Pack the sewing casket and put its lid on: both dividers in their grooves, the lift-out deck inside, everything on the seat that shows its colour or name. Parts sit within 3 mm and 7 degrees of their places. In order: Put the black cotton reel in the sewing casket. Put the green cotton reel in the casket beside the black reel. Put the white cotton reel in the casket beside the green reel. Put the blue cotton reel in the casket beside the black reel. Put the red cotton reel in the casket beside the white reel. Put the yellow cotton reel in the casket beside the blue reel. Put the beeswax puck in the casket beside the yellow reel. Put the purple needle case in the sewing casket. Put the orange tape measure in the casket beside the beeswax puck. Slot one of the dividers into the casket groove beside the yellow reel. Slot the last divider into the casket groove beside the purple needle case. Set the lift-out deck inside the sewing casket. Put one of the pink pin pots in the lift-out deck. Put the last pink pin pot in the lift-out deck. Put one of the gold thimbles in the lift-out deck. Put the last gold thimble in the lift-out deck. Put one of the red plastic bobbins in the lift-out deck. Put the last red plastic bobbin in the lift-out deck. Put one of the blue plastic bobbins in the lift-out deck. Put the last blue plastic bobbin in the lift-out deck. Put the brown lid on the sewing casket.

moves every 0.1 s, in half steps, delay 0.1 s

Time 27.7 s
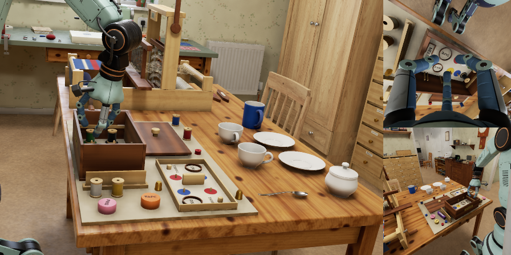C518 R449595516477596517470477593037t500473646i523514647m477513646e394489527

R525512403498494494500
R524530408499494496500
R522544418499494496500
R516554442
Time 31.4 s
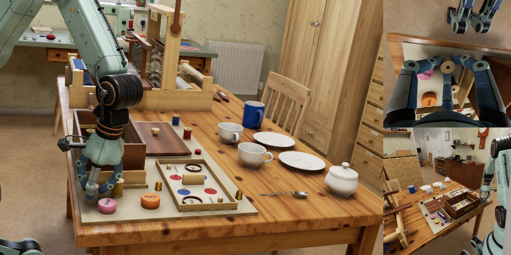C518 R455619482480597513507488599027t500478647i519511647m482511647e416499511

Rt500517491i477487486m522487487
Rt500523487i472484480m527484481
Rt500521489i474485483m525486483
Rt500515493i481489489m519489489
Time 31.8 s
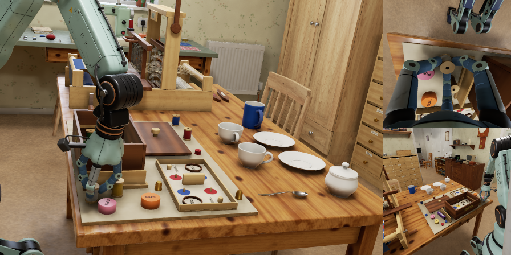C518 R455619482480597513507488599022t500480645i516510645m484509645e416499511

hold
R500496500i481488489
R498478501
R498456504
R498430510
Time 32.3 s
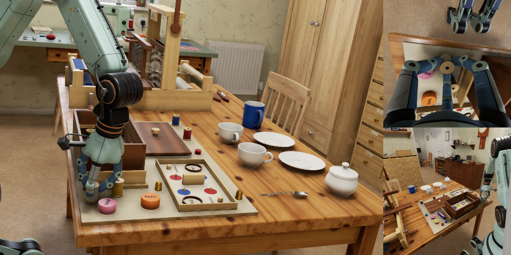C518 R455616482480597513507488599023t500480646i516510645m483509645e413497512

R496412520
R491410539t500517492i480487488m520489488
R487420556500500500500t500519490i478486485m523487485
R483440572499500498500t500521489i475484483m526486483
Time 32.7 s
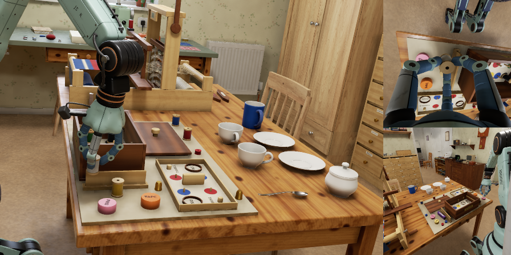C518 R454598488480597512507489599023t500480646i516509645m484509645e401491520

R482458586t500522488i474484482m527485482
R480478593500500497500
R479494596500500497500m526485482
R478506598
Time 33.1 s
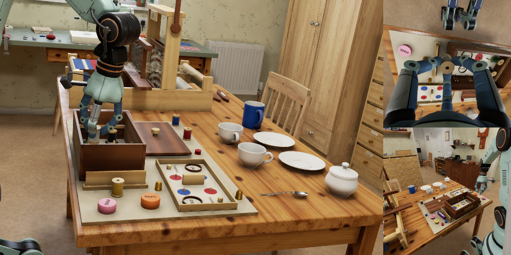C518 R450590507482598511506490599022t500480645i517509645m484509645e388487528

R478516598500500497500
R479522599499500496500
R479522599
R479522596500500497500
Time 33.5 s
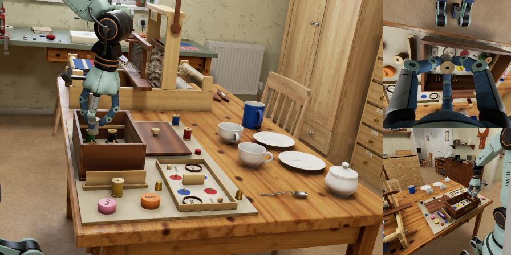C518 R445594528484598509506492599022t500480645i517509645m484509645e381486529

R479524596
R480530593500502497500
R481538589
R486542570502500499500
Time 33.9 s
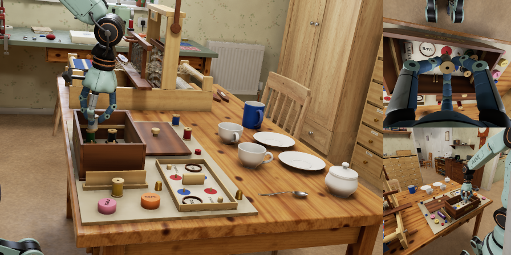C518 R441599548486599508506493600022t500480645i517509645m484509645e382486529

R490544550
R495538528
R498528513
R500518503t500520489i477485485m523486485
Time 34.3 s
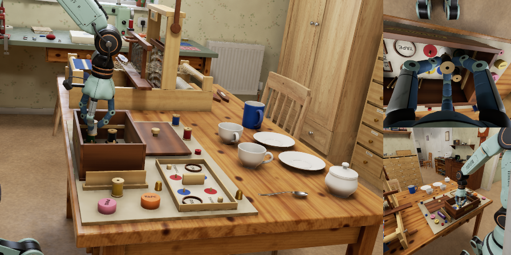C518 R439608558487599508506493600022t500480645i517509645m484509645e388487531

R501510502t500516493i482488490m517489490
R500504500
Rt500516492m518488489
hold
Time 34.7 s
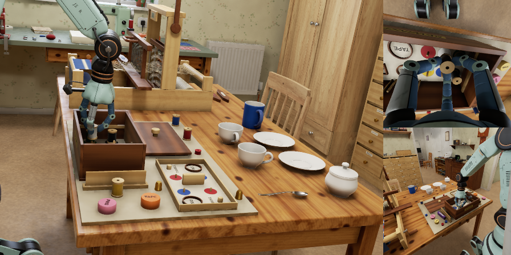C518 R439610558487599508506492600023t500479646i517509646m484509645e389488531

Rt500516492i482489490m517489490
hold
hold
R500502500497500500500
R500504503494500500500
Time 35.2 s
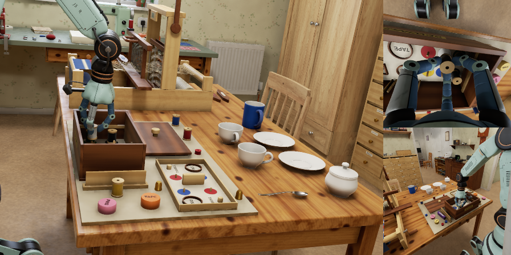C518 R439610558487599508506493600023t500479646i517509646m484509645e389488531

R500508506496500501500i483488490
R500510503
R500510500498500501500
R499510498
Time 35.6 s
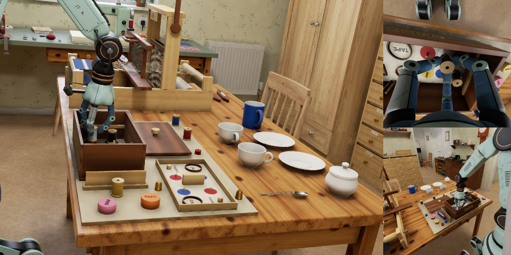C518 R439612559486599505506495600023t500479646i517509646m484509645e391488532

R500510500
R500510500
R500510500
R500510500
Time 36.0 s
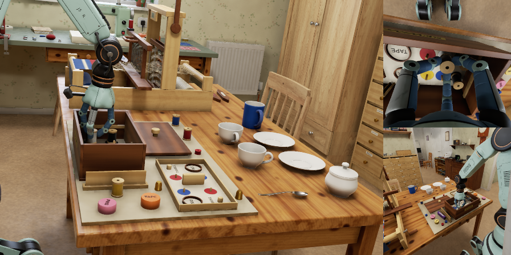C518 R439614559486599505506496600023t500479646i517509646m484509645e392489533

R500510500
R500510500
R500510500
R500510500
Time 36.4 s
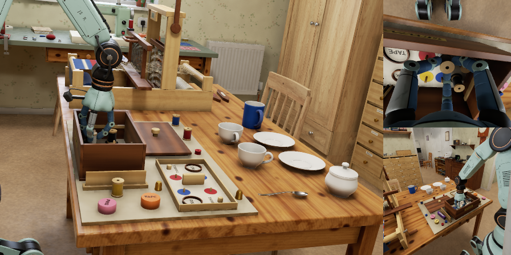C518 R439616559486599505506496600023t500479646i517509646m484509645e394489533

R500508500
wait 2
R500500500
Ri484489491m516489491
Rt500508496i491494496m508494496
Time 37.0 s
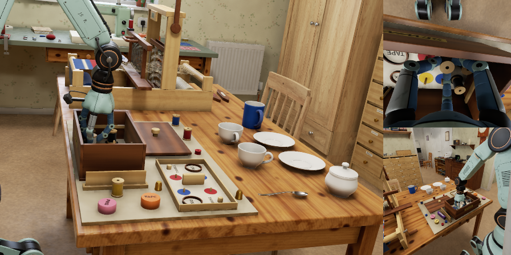C518 R439617559486599505506496600023t500479646i517509646m484509645e395490534

Rt500499500i499500500m501500500
Rt500498500i502501500m498501500
Rt500497500i503502500m497502500
hold
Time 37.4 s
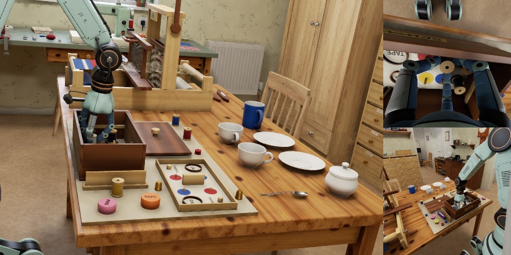C518 R439617559486599505506496600027t500477646i519510646m482510646e395490534

hold
Ri502501500m498502500
Rt500499500i502502500m497502500
Rt500499501m497502501
hold
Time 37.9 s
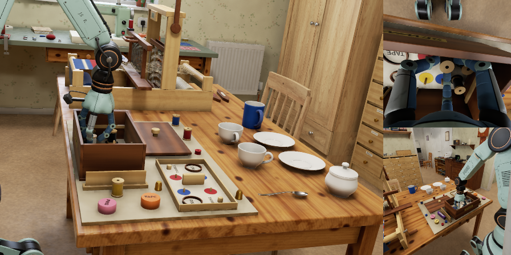C518 R439617559486599505506496600033t500475646i522512646m479512646e395490534

hold
Rt500499500
hold
Ri501500501
hold
R500496500i501501500
R500490500
R500480500
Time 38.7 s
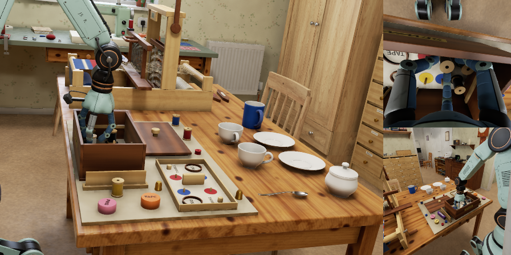C518 R439617559486599505506496600037t500473647i523513647m477513647e394489533

R500466500
R503450503
R508432509
R518424527500500497500
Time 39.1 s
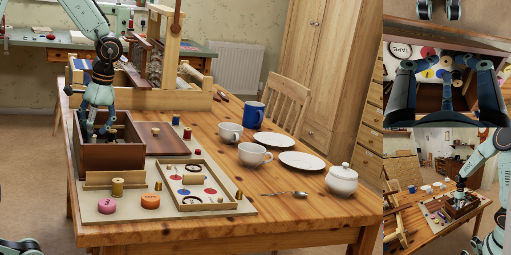C518 R439608559486599505506496600037t500473647i523514646m477513647e387487531

R534430550
R550448568500500494500
R559474579502500490500
R561494584504500489500
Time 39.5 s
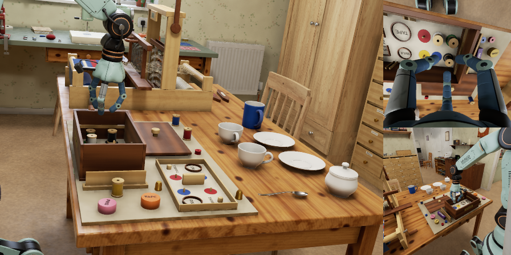C518 R448594571490599505506495600037t500473647i523514646m477513647e390488533

R561506584504500489500
R563514586502500487500
R563520586504502486500
R561524584504502486500
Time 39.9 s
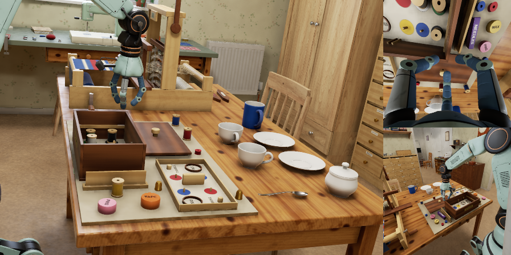C518 R462596589498600506505494600037t500473647i523514646m477513647e401494542

R561526584504500486500
R561526584504500486500
R561526584504500486500
R561526584504500486500
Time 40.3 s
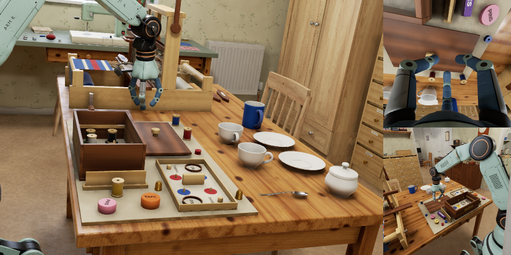C518 R476601607508599508505491599037t500473647i523514646m477513647e412503553

R560528583504500486500
R562528582504502486500
R563526583502502487500
R558526577504500489500
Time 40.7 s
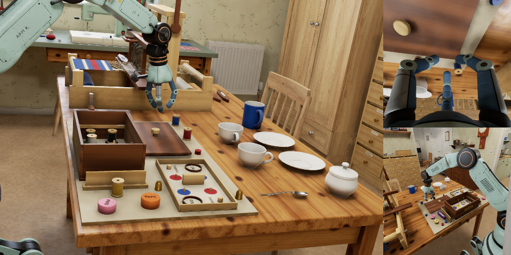C518 R489606625517598510505489599037t500473647i523514646m477513647e421516565

R547524565504500492500
R536520545502500493500
R525516529
R514512517
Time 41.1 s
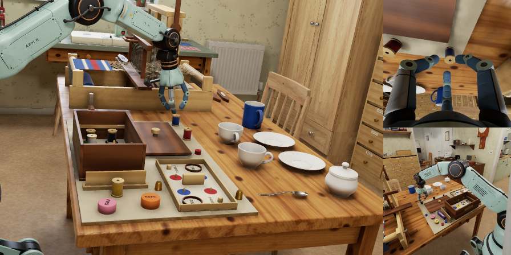C518 R498611637522597511505488599037t500473647i523514646m477513647e426527572

R508508509
hold
hold
R500500500
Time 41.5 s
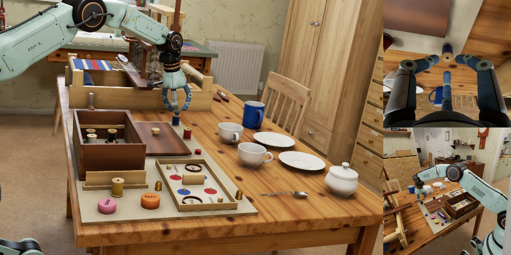C518 R500612639522597511504488599037t500473647i523514646m477513647e426529573

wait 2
R497508500
R497516500501498502500
R497522500
R499524498
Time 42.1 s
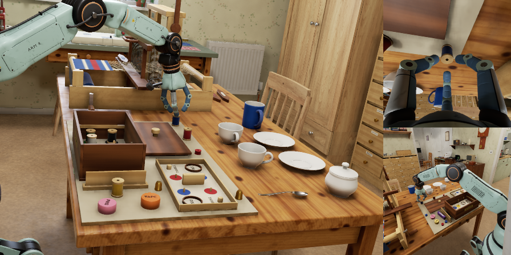C518 R499614639521597512504487599037t500473647i523514646m477513647e427529573

R500520500
R500514500t500505500i496498500m504498500
R500510500
Rt500505500m505497500
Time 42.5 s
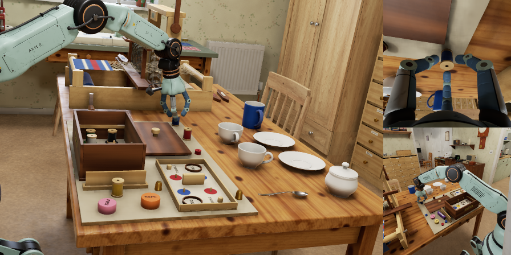C518 R499618639521597512504487599033t500476647i522513646m479512647e427531574

Rt500504500i496498500m504498500
Rt500501500i499499500m501500500
Rt500508496i490494495m511494494
Rt500515492i482489489m519489488
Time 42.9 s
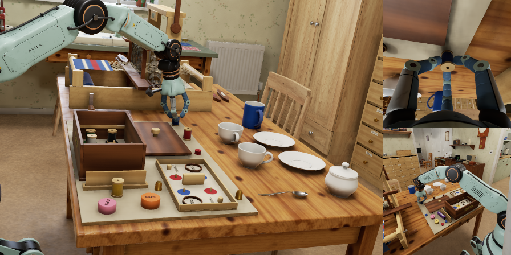C518 R499619639521597512504487599027t500479647i519512647m482511647e427531574

Rt500517491i480488488m521488487
Ri479488488m520488488
Rt500519490i476486485m523487486
Rt500520490i475485484m524486485
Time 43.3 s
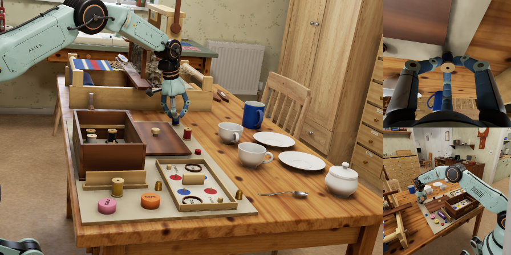C518 R499619639521597512504487599023t500481645i518511645m484509645e427531574

R500498497t500521489i474484483m525485484
R495480491
R487460479498498501500
R474446454498492501500
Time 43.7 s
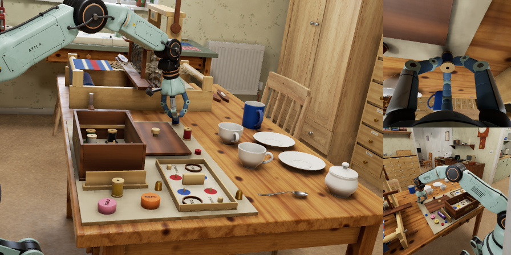C518 R499616638521597512503487599022t500481645i517511645m484509645e426527572

R462444430496484501500
R454446418496480501500
R450452417495476504500
R450456414495476504500
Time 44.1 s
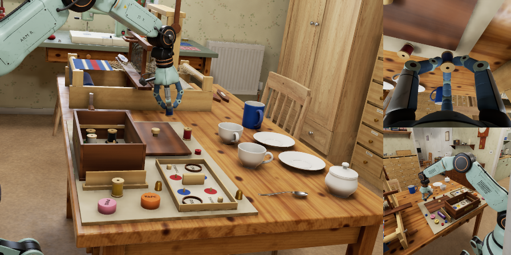C518 R490604623519597512492489599022t500481645i517511645m484509645e417509559

R450458411495474504500m524487485
R449458412495472504500
R448456411495472504500
R450460411495472504500
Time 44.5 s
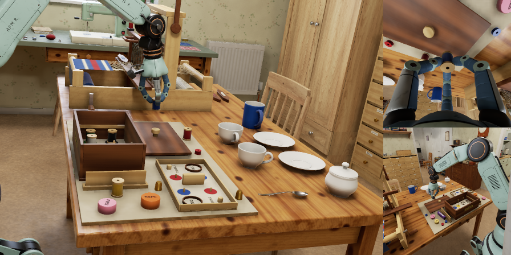C518 R479595604515598513472491596022t500481645i517511645m484509645e405496545

R450464411495472504500
R448470408497474505500
R445478405498474504500
R448498408497476503500
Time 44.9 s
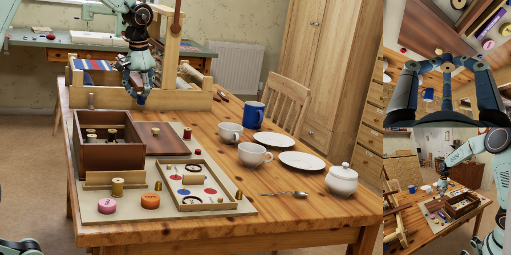C518 R467588584510598514454492588022t500481645i517511645m484509645e391489534

R450520411497478503500i475483483
R458550426497482503500
R465572440498486501500
R479576463
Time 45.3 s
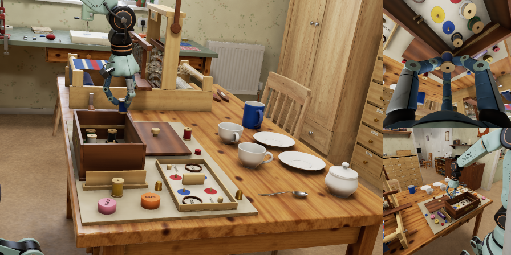C518 R457595567507599515441492581022t500481645i518510645m484509645e385487530

R492568481498498501500
R496552493
R499534498
R500518500
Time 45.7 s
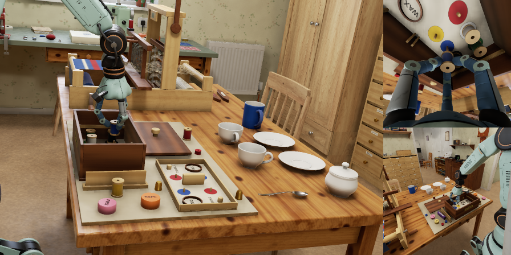C518 R455608563506599515440492579022t500481645i518510645m484509645e390488532

R500508500
hold
hold
hold
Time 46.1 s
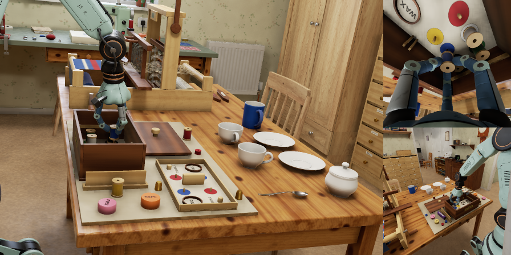C518 R455610563506599515440492579022t500481645i518510645m484509645e391488532

R501502502498500501500
R503506503498500504500
R503508503498500504500
R501510502
R500510500
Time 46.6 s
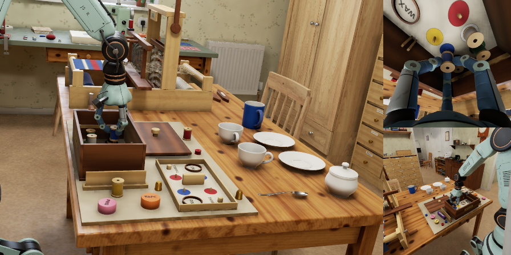C518 R455611563504599513440492579022t500481645i518510645m484509645e394489533

R500510500
R500510500
R500510500
R500510500
